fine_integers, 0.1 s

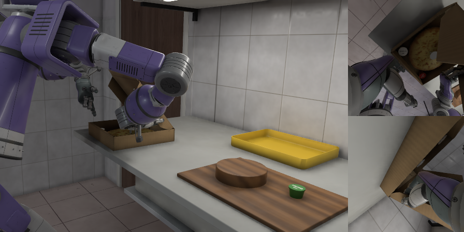R 478 -238 94, 91 -41 -1, 38 85 -35, 0, tips 15 40 124, 20 54 127, 5 51 123, -13 48 120. L 380 18 153, -44 -87 -20, -8 -19 98, 59, tips 15 4 125, 15 -98 126, 6 -44 74, -10 -40 66. Base. Camera -577 -917 381, 85 49 -21, 51 -86 3
47821,-23814,9367,540,16133,-6140,0,1487,4012,12440,1954,5444,12652,454,5120,12345,-1252,4767,12037,38008,1845,15263,17430,-4053,-3486,5945,1510,388,12455,1479,-9755,12568,605,-4359,7447,-990,-4007,6615,0,0,0

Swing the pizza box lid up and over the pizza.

47898,-23868,9251,510,16158,-6199,0,1171,6022,11561,1944,3856,12041,460,5003,12290,-1249,4749,12028,39957,7150,17541,16405,-1332,-3518,5955,1517,307,12463,1475,-9752,12569,606,-4357,7504,-990,-4036,6654,31,-1,-1
